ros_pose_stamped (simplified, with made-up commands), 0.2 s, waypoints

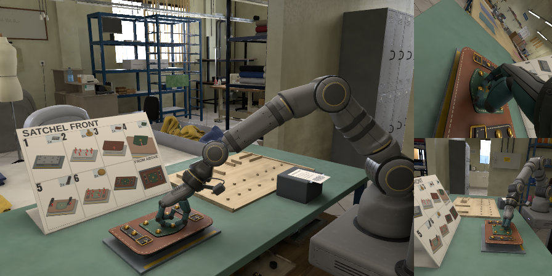R 414 441 40, 3 6 -100, 49 87 7, 4, tips 15 26 90, 15 49 91, 6 37 60. Base. Camera -171 876 450, 70 -67 -24, -69 -72 -1
pose: {position: {x: 0.4138, y: 0.4409, z: 0.0400}, orientation: {x: 0.251, y: 0.967, z: 0.034, w: 0.008}}
gripper: {position: 0.0041}
thumb: {thumb_x: 0.0147, thumb_y: 0.0261, thumb_z: 0.0898}
index: {index_x: 0.0154, index_y: 0.0487, index_z: 0.0913}
middle: {middle_x: 0.0056, middle_y: 0.0369, middle_z: 0.0603}
base: {forward: 0.0000, left: 0.0000, turn_left: 0.000}

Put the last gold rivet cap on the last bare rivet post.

pose: {position: {x: 0.4135, y: 0.4406, z: 0.0433}, orientation: {x: 0.252, y: 0.967, z: 0.037, w: 0.008}}
gripper: {position: 0.0008}
thumb: {thumb_x: 0.0147, thumb_y: 0.0295, thumb_z: 0.0888}
index: {index_x: 0.0157, index_y: 0.0455, index_z: 0.0903}
middle: {middle_x: 0.0056, middle_y: 0.0369, middle_z: 0.0574}
